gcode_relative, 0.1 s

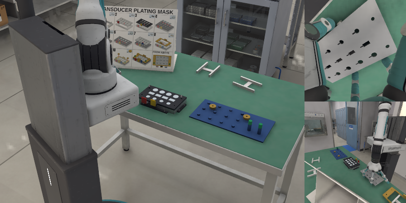R 274 318 21, -1 2 -100, 95 31 0, 124, tips 0 -69 148, 114 -37 128, 42 57 147, -42 57 147, -113 -37 128. Base. Camera -474 -977 919, 52 65 -56, 78 -63 -1

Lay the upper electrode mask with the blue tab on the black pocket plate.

G91 G1 X0.0 Y0.0 Z0.0 A0.0 B0.0 C0.0 S103.5
M100 (thumb) 0.0 5.3 -0.2
M100 (middle) -2.0 -2.9 0.5
M100 (ring) 2.0 -2.9 0.5
